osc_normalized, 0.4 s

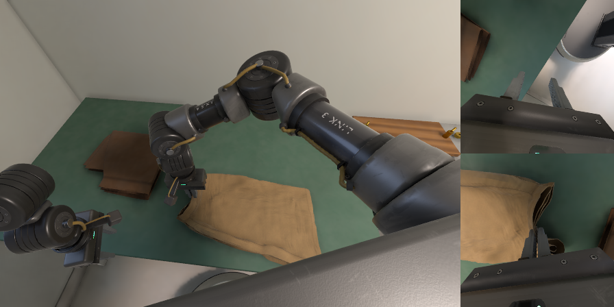R 447 26 65, -2 -5 -100, 29 96 -5, 5. L 335 254 112, 10 -9 -99, -99 5 -11, 50. Base. Head -14 53. Camera 122 -18 692, 58 -15 -80, -25 -97 0

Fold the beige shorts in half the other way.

[-0.064, -0.218, 0.195, 0.034, -0.010, 0.002, 0.98, 0.000, 0.000, 0.000, 0.000, 0.000, 0.000, 0.09, 0.000, 0.000, 0.000, 0.000, 0.000]
